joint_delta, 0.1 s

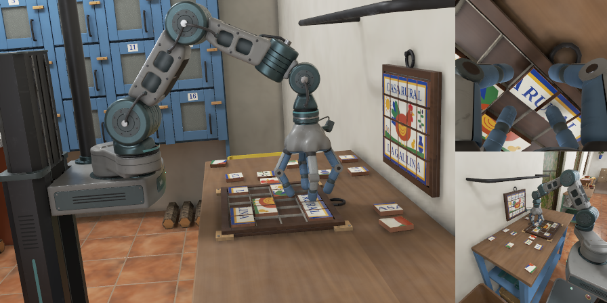R joints 60 -49 29 97 0 54 80, 549 -217 861, 0 0 -100, 0 -100 0, 67, tips 0 -43 158, 43 0 157, 0 43 157, -43 0 158. Torso joints 540. Base. Camera 354 -1337 1224, 1 97 -22, 100 -3 -8

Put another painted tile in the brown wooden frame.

R475496493491500516509503t500499500i501500500m500501500r498500500 B500500500
